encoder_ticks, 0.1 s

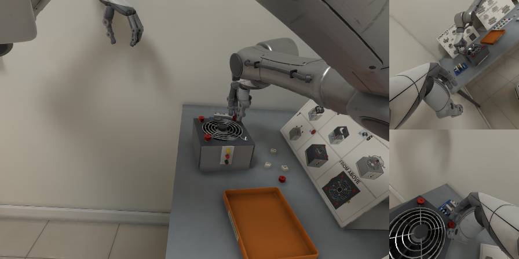R joints 38 49 -61 107 48 -44 13, 605 -140 113, 2 3 -100, 62 79 3, 23, tips 15 31 134, 26 70 135, 7 71 136, -11 44 70. L joints 14 39 -4 133 65 -94 -9, 502 256 270, 0 0 -100, -56 83 0, 49, tips 13 -18 134, 25 -84 135, 6 -84 135, -11 -84 131. Torso joints 850. Base. Camera -1 -447 438, 69 52 -50, 63 -77 7
2481,2600,1351,3261,2599,1544,2194,23,15,31,134,26,70,135,7,71,136,-11,44,70,2213,2497,2001,3565,2787,980,1941,49,13,-18,134,25,-84,135,6,-84,135,-11,-84,131,850,0,0,2048

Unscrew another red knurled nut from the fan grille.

2369,2503,1443,3290,2281,1371,2526,23,15,30,134,26,70,135,6,70,136,-11,44,71,2213,2497,2001,3564,2787,980,1941,49,13,-18,134,25,-84,135,7,-84,135,-11,-84,131,850,0,0,2048
